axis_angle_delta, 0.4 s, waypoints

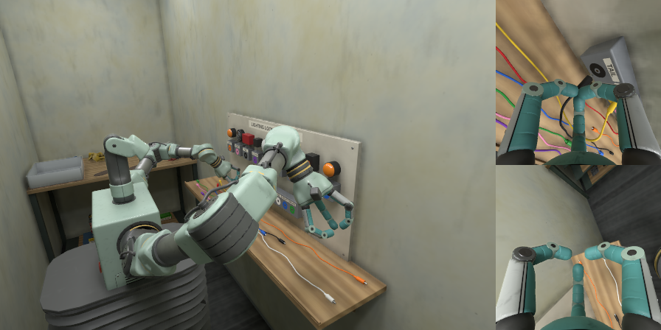R 444 -474 284, 30 -51 -81, -41 70 -59, 23, tips 0 -19 133, 17 9 133, -17 9 132. L 577 355 103, 64 -3 -77, 77 -2 64, 2, tips 0 8 130, 10 -3 132, -8 -3 132. Base. Camera 2 -878 640, 44 84 -31, 88 -48 -4

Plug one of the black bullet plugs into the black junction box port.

right position: 0.0 0.0 0.0; rotation: 1.00 -0.08 -0.01 0.1; gripper: 2.3; thumb: 0.0 0.0 0.0; index: 0.0 0.1 0.0; middle: -0.1 0.1 0.0
left position: 1.0 -0.1 0.1; rotation: 0.01 -0.27 0.96 0.3; gripper: 0.0; thumb: 0.0 -0.1 -0.1; index: -0.8 0.2 -0.4; middle: 0.8 0.3 -0.5
base: 0.0 0.0 0.0
